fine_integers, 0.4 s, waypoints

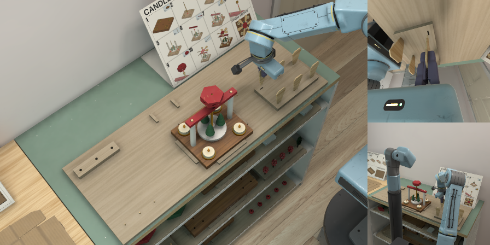R 537 222 122, -2 -13 -99, 100 -5 -1, 2. Base. Camera -96 1037 1400, 43 -33 -84, -66 -75 -5
53701,22217,12194,22122,21145,-1573,165,0,0,0

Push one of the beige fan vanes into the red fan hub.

53329,23333,16480,27860,21560,4,17,-5,-2,0
